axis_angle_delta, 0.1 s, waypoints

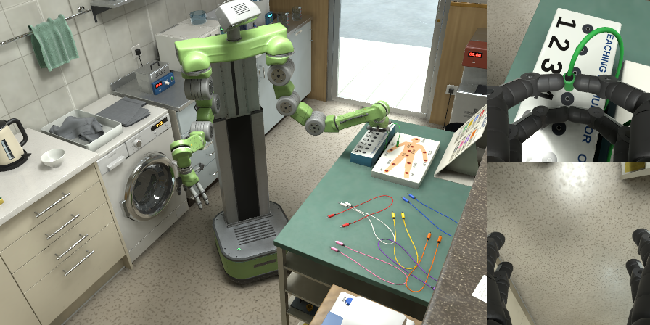R 397 -342 912, -2 3 -100, 87 48 0, 126, tips 18 -74 147, 18 74 147, -18 74 147, -18 -74 147. L 192 676 897, -54 37 -76, 56 83 0, 6, tips 18 11 131, 18 -11 131, -18 -6 130, -18 6 130. Base. Camera 1903 -424 2111, -80 17 -57, 27 96 -9

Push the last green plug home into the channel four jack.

right position: 0.0 0.0 0.0; rotation: -0.03 0.06 1.00 0.8; thumb: 0.0 0.0 0.0; index: 0.0 0.0 0.0; middle: 0.0 0.0 0.0; ring: 0.0 0.0 0.0
left position: 0.5 -0.4 -1.3; rotation: -0.35 0.84 0.42 0.1; gripper: 0.0; thumb: 0.0 -0.3 -0.2; index: 0.0 0.6 -0.3; middle: 0.0 0.3 -0.2; ring: 0.0 -0.4 -0.2
base: 0.0 0.0 0.0
